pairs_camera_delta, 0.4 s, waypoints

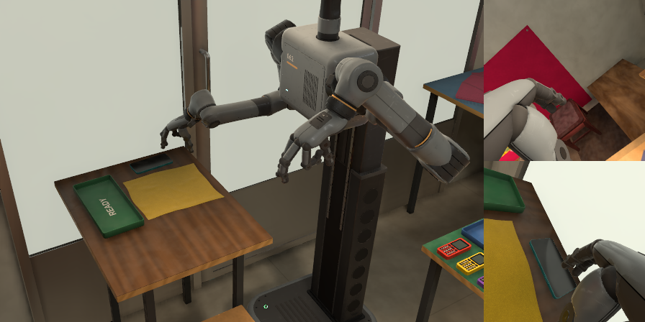R -236 -53 2118, 0 84 54, -93 -20 31, 92, tips 17 -8 123, 29 101 125, 6 101 125, -13 40 67. L 138 13 1238, -1 85 53, 88 -24 40, 96, tips 17 13 122, 29 -106 123, 6 -107 125, -13 -40 67. Base. Camera 1187, 1 -85 -53

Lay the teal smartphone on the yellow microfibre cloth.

R: position x=-48 y=-2 z=+16 rotation rx=+0.4 ry=+14.4 rz=+9.6 grip=-11 thumb thumb_x=+0 thumb_y=+9 thumb_z=+2 index index_x=+0 index_y=-6 index_z=+1 middle middle_x=+0 middle_y=-5 middle_z=+0 ring ring_x=+0 ring_y=+0 ring_z=-1 | L: position x=+0 y=+0 z=+0 thumb thumb_x=+0 thumb_y=+0 thumb_z=+0 ring ring_x=+0 ring_y=+0 ring_z=+0 | base forward=+0 left=+0 turn_left=+0.0
